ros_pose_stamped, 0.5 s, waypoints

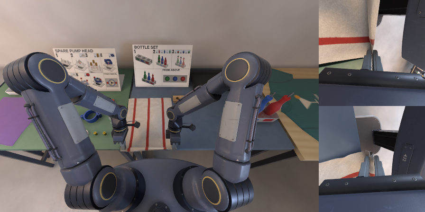R 246 -78 42, -48 0 -88, -88 0 48, 11. L 252 196 42, -47 0 -88, -88 0 47, 3. Base. Head 0 55. Camera 45 0 733, 57 0 -82, 0 -100 0
right_pose: {position: {x: 0.2463, y: -0.0778, z: 0.0421}, orientation: {x: 0.684, y: -0.687, z: -0.173, w: 0.175}}
right_gripper: {position: 0.0106}
left_pose: {position: {x: 0.2515, y: 0.1958, z: 0.0415}, orientation: {x: 0.686, y: -0.686, z: -0.172, w: 0.174}}
left_gripper: {position: 0.0027}
base: {forward: 0.0000, left: 0.0000, turn_left: 0.000}
head: {pan: -0.001, tilt: 0.961}

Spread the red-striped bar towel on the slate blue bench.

right_pose: {position: {x: 0.2463, y: -0.0773, z: 0.0181}, orientation: {x: 0.682, y: -0.684, z: -0.182, w: 0.182}}
right_gripper: {position: 0.0054}
left_pose: {position: {x: 0.2505, y: 0.1962, z: 0.0174}, orientation: {x: 0.683, y: -0.683, z: -0.181, w: 0.183}}
left_gripper: {position: 0.0000}
head: {pan: 0.001, tilt: 0.960}
